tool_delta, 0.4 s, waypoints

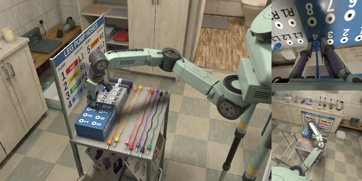R -216 744 904, -22 97 10, -43 0 -90, 22. Camera 858, 0 60 80, 100 1 0

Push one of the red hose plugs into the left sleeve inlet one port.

R503499495501500500500
